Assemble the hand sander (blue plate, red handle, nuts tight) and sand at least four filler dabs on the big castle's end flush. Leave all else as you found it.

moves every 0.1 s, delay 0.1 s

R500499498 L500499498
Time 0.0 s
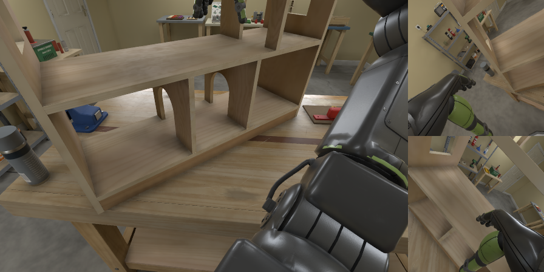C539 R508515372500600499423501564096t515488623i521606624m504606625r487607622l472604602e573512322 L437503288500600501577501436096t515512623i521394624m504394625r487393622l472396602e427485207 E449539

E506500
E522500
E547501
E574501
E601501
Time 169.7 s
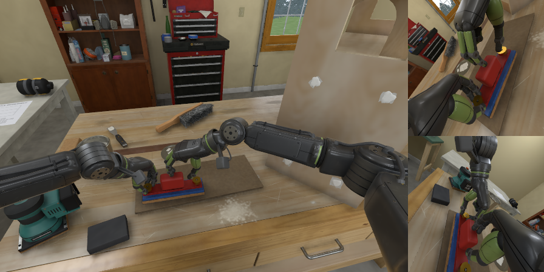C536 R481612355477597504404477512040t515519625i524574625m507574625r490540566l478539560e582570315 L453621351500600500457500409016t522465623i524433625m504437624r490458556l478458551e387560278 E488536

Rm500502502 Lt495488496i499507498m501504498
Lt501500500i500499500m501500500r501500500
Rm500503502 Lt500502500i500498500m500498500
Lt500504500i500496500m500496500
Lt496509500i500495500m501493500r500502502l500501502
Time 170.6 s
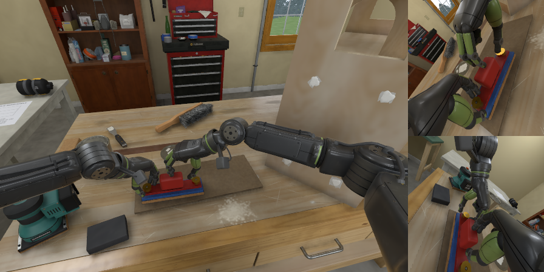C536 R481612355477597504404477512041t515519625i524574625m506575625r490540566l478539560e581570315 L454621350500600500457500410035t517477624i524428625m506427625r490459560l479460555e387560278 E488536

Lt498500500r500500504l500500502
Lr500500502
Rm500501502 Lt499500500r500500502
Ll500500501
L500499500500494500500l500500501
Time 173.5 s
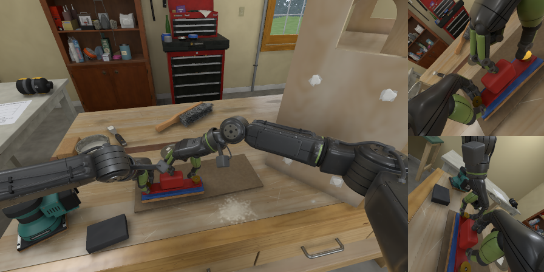C536 R481611355477597504404477512040t515519625i524573625m507574625r490540566l478539560e581569315 L454620351500600500491500400018t522467624i523433625m506435624r490460559l479460553e390560281 E488536

Rm499500502 L502499499500523500500t493472487m501512495r499499499l500499499
L503499499500515499500t492472487i498520493l500499499
Ri500503501
Ri500502500m500502502 L504499498500503500500t491472487i497520493m501510496r500498499
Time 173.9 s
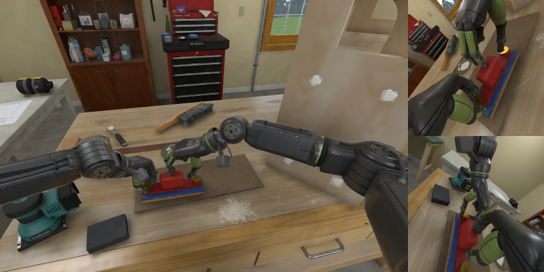C536 R481611355477597504404477512039t515519625i524573626m506574625r490540566l478539560e582569315 L453620351500600500459500409016t522466623i524433626m505437624r490459557l478459551e387559278 E488536

Ri500502500
Lt490472487
Ri500499500 Lt495486495i499510497m501505498
Rm500503502 Lt501500500i501500500m501500500r500501500
Lt500502500i501498500m500498500
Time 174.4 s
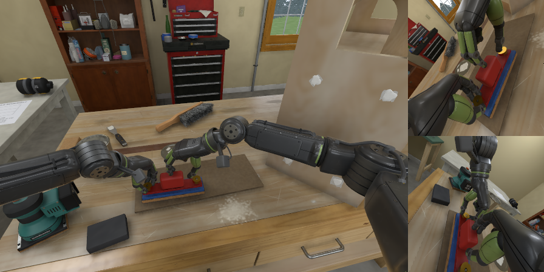C536 R481611355477597504404477512040t515519625i524575626m506573625r490540566l478539560e582569315 L453620351500600500458500409016t522466623i525433626m504437624r490457556l478458551e387559278 E488536

Lt500504500i500496500m500496500
Lt497508500i500495500m501493500r500501502l500501501
Ri500499499m500503502 Lt494509501i499497500m501492501r500501506l501503503
Lt494507501i499500500m502493501l501502505
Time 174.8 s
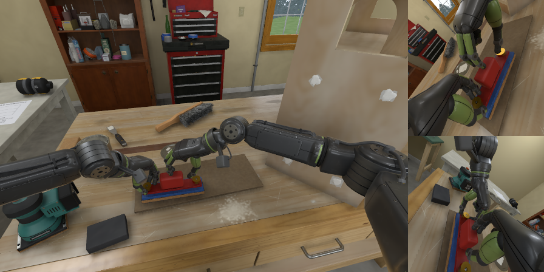C536 R481611355477597504404477512041t515519625i524575626m506575625r490540566l478539560e581569315 L454620350500600500457500410028t522472624i525428626m505431624r490459557l478459551e387559278 E488536

Lm501499501
Lt497501500m501502500r500500502l500500502
Lm500503500r500500502l500500502
Lr500500502
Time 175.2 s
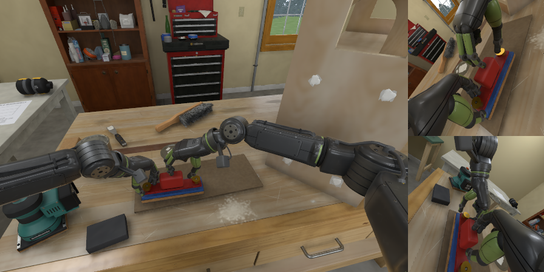C536 R481611355477597504404477512041t515519625i524574625m506575625r490540566l478539560e581569315 L454620350500600500457500410033t516477624i524429626m506428625r490459563l478461556e387559279 E488536

Lr500500502l500500502
Lr500500502l500500502
Lt500503500i499498500m500498500
Rm501501502 Lr500501501l501500502
hold
Li500499500
R501506497m500501502 L500496499
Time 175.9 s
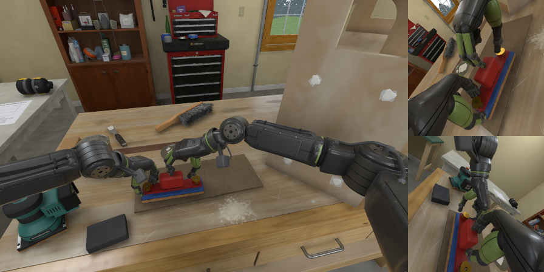C536 R481611355477597504404477512040t515519625i524574625m507575625r490540566l478539560e581569315 L454620350500600500457500410038t515480624i523427626m506427625r490460566l479461560e387559279 E488536

R501500497 L500490499
R500494497498503497500i500501501 L496482498
R498487497498509497500 L490473496
R495485497498517497500t500499500i500501500m500501499 L483469492
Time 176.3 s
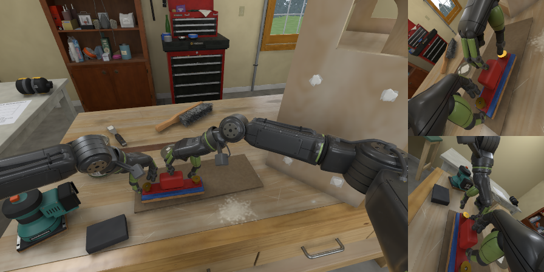C536 R481609354479598503404479516041t515519625i524575625m507576627r490540566l478539560e581568314 L453615350500600500457500410038t515480624i523427626m506427625r490460566l479461560e386557277 E488536

R493490496496524496500m500500499 L477470488
R492496497495528496500i500501500m500500499e491496504 L472473487
R491499498495534495500t500499500m500500499e483515505 L466473487500495500500
R490500500495540495500e472515508 L459473485499488500500
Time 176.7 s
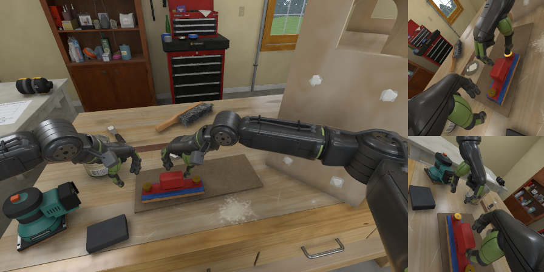C536 R479606354487599504415487552043t515518625i524576625m507576626r490540566l478539560e580562316 L442603346500600501458501409038t515480624i523427626m506427625r490460566l479461560e380552270 E488536

R489499501495543495500t500498500i500501500m500501500 L453474481499481500500
R488499501495544494500 L449475479500476500500e482491464
R490499501495539494500m500501500 L448477478500473500500e485492465
R493499500496530495500 L447478479500472501500e488493467
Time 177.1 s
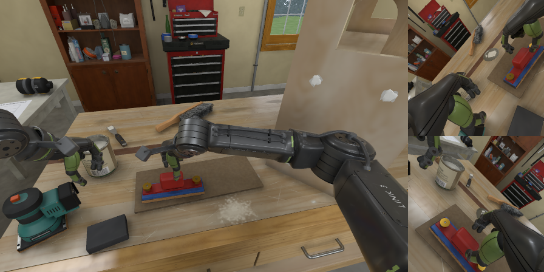C536 R475606354496600502462496593045t515517625i524577626m507577626r490540566l478539560e566565320 L421592338501600500487501401038t515480624i523427626m506427625r490460566l479461560e371548255 E488536

R498499500498518497500 L456481482499477501500
R501499500500508499500 L469485487499483501500
L484491493500489500500
L495496497
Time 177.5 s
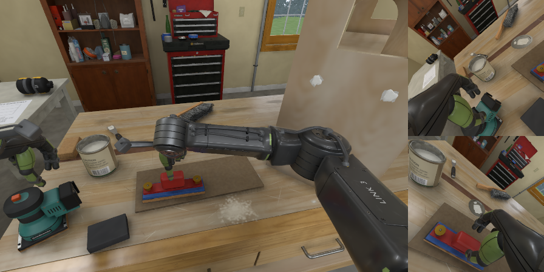C536 R474606355500600501485499599046t515516625i524577626m507577625r490540566l478539560e555564322 L404585331501600500519500402038t515480624i523427626m506427625r490460566l479461560e368546243 E488536

hold
hold
hold
hold
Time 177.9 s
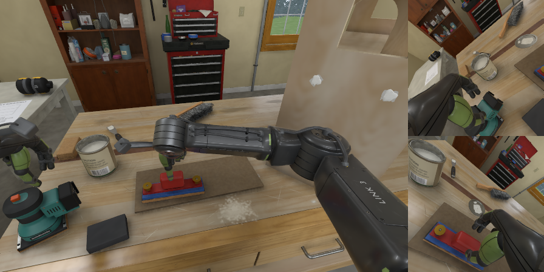C536 R474606355500600500485500599046t515516625i524577626m507577625r490540566l478539560e555564322 L403585331501600500521500402038t515480624i523427626m506427625r490460566l479461560e367546242 E488536

hold
R502498498 L503498499
hold
hold
hold
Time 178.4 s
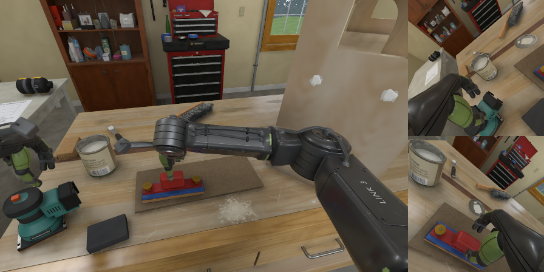C536 R474606355500600500485500599046t515516625i524577626m507577625r490540566l478539560e555564322 L403584331501600500520500402038t515480624i523427626m506427625r490460566l479461560e367546242 E488536

Ri500501500
Rt500496501i500505501m500502501r500499501
Rt500487501i499512501m499510501r500499515l501498506
Rt500478500i498522500m498520501r498512541l501502528
Rt500477498i497520499m498525500r496545553l497528546
Rt501484497i498513498m498519498r497559539l492557538
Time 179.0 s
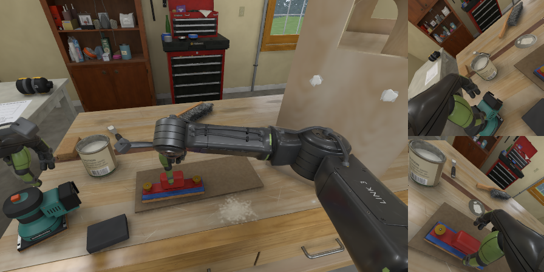C536 R474606355500600500485500599079t515499626i522595627m505592627r489543596l480537578e555564322 L403584331501600500521500402038t515480624i523427626m506427625r490460566l479461560e367546242 E488536

Ri499507498m499510498r499552514l492556517
Rr501528500l496537497
Rm500501500r501513498l500517493
Rt500499500l501508496
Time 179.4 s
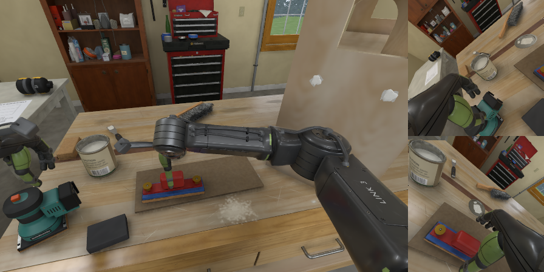C536 R474606355500600500485500599096t515488623i521605625m504606625r487603622l471598606e555564322 L403584331501600500521500402038t515480624i523427626m506427625r490460566l479461560e367546242 E488536

hold
hold
E497496
E479479
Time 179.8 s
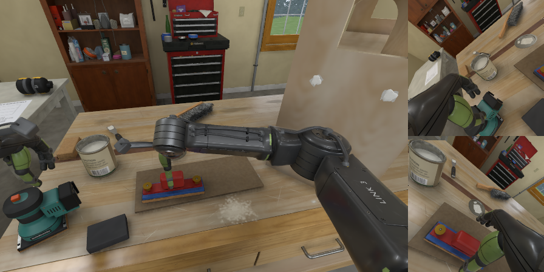C536 R474606355500600500485500599096t515487623i521606624m504606625r488607622l472604603e555564322 L403584331501600500521500402038t515480624i523427626m506427625r490460566l479461560e367546242 E488536

E450450
E424425
E414415
E428428
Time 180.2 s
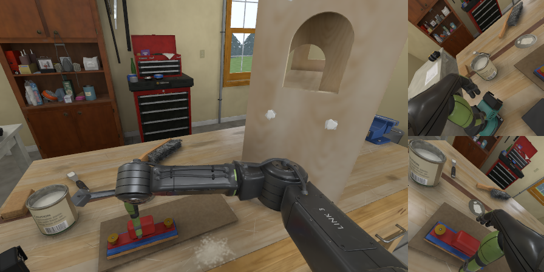C524 R447611345500600500464500593096t515487623i521606624m504606625r488607622l472604603e534569331 L383589307501600500541500409038t515480624i523427626m506427625r490460566l479461560e367551213 E476524

E456456
hold
hold
hold
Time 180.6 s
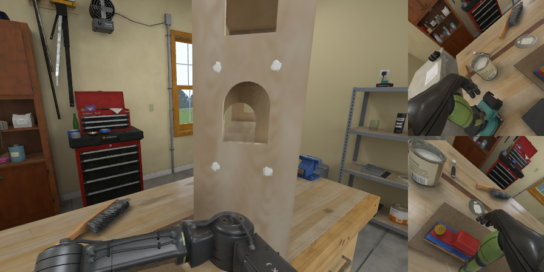C513 R425615333500600500446500584096t515487623i521606624m504606625r488607622l472604603e512573336 L370594283500600501558500419038t515480624i523427626m506427625r490460566l479461560e372555187 E464512

hold
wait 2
R501502499t500509501i500491501m500490500r500491500l500493504
R500506498t500512501i500488501m500488500r500488500l500491505
R499511497t500513501i500487500m500488500r500489500l500490505
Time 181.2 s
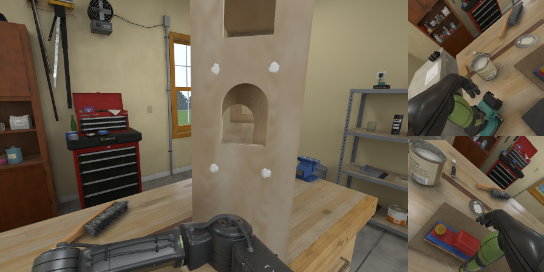C512 R424616332500600500446500584093t515492624i521600626m504601625r488602622l472600605e512574336 L369594282500600501559500419038t515480624i523427626m506427625r490460566l479461560e373556186 E464512

R498514497t499513500i500489500m500488500r500489500l500490503
R499514497t499513500i500488500m500488500r500488500l500490502
R500512498t500512500i500487500m500488500r500489500l500487501
R501511500500500500500t500511500i500489500m500488500r500489500
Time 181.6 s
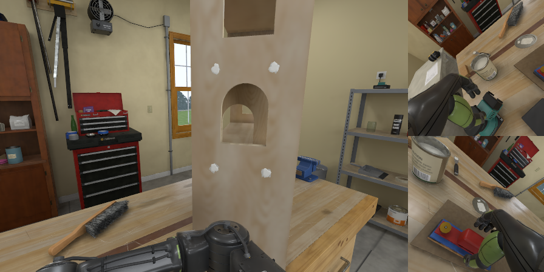C512 R423622331500600500446500584061t515509624i521584625m504585625r488586622l473584611e511577335 L369594282500600501559500419038t515480624i523427626m506427625r490460566l479461560e373556186 E464512

R502510500t501507500i500497500m500498500l500497498
R502507500t500502500i500497500m500496500r500496500l500503499
R502504500t500499500i500499500m500499500r500497500l500499500
R501502500t501511498i500492499m500495499
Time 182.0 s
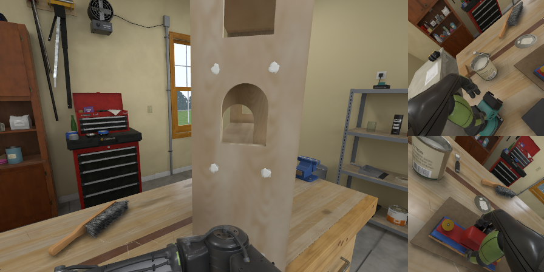C512 R423627331500600500446500584046t515516624i521577625m504578625r488578622l472581609e511580334 L370594282500600501559500419038t515480624i523427626m506427625r490460566l479461560e373556186 E464512

Rt500502500i500499500m500498500
Rt500509499i500495500m500497500
Rt499502501i500497501m500496501r500495500l500496500
Ri500495500m500495500
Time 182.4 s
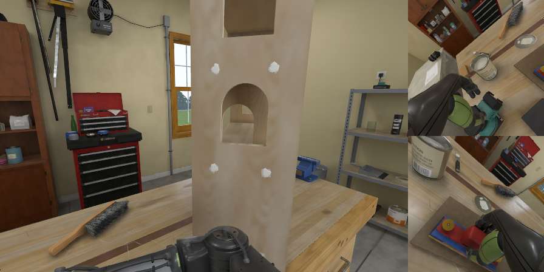C512 R423627331500600500446500584035t515523624i521572625m504574625r488576622l472578609e511580334 L370594282500600501559500419038t515480624i523427626m506427625r490460566l479461560e373556186 E464512

Rt500502501i501500500m500495500r500494500l500496500
Rt500504500m500495500r500494500l500496500
Rt500505500i500501500m500499500r500494500l500495500
Rt500507498i499495499m500498499r500498499l500494500
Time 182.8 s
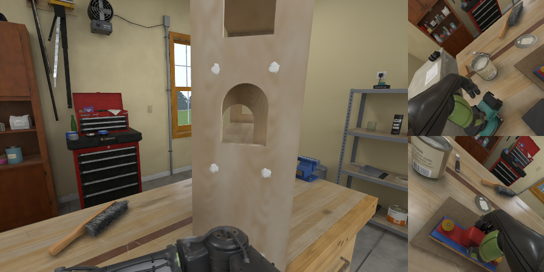C512 R423627331500600500446500584031t515525625i522571626m504570626r488570622l472572609e511580334 L370594282500600501559500419038t515480624i523427626m506427625r490460566l479461560e373556186 E464512

Rt502519494i499488497m500495497r500496499
Rt503531488i499482495m500491496r500494498l501498500
Rt503533487i500483495m500491497l501497499
Ri500483495m500491497
hold
Rl500498500
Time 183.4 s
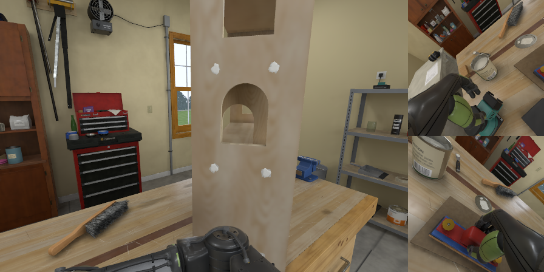C512 R423627331500600500445500584027t515527624i521569625m504569625r487569622l472568609e511580334 L369594282500600501559500419038t515480624i523427626m506427625r490460566l479461560e373556186 E464512

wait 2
R502494500e500494501
R502488500
R501477500
R503467500501500501500
